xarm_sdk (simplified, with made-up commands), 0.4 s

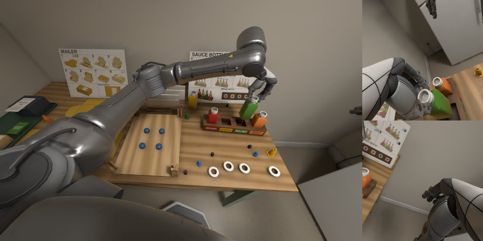R 538 -439 247, 0 0 -100, 100 0 0, 104, tips 9 -10 133, 25 112 135, 6 113 135, -11 113 131. L 628 -139 203, 1 0 -100, -50 87 0, 22, tips 15 -28 134, 26 -66 136, 6 -66 135, -11 -47 60. Base. Camera 129 23 531, 62 22 -75, 33 -94 0
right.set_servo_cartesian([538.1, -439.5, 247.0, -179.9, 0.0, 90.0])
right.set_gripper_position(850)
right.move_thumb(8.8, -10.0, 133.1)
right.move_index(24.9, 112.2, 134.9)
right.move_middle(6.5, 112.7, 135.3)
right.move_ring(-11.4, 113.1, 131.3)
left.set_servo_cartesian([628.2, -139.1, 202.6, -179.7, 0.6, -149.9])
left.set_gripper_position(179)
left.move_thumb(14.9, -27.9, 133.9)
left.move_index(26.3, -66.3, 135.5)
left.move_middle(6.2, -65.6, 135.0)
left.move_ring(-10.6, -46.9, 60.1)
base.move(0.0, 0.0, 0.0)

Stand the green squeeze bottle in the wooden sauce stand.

right.set_servo_cartesian([538.4, -439.4, 247.0, -179.9, 0.1, 90.0])
right.move_middle(6.5, 112.7, 135.4)
left.set_servo_cartesian([623.5, -139.0, 171.3, -179.9, 0.0, -151.3])
left.set_gripper_position(59)
left.move_thumb(16.9, -58.0, 123.8)
left.move_index(23.2, -50.4, 129.4)
left.move_middle(5.8, -51.9, 128.7)
left.move_ring(-10.6, -46.3, 60.2)
base.move(0.1, 0.0, 0.0)
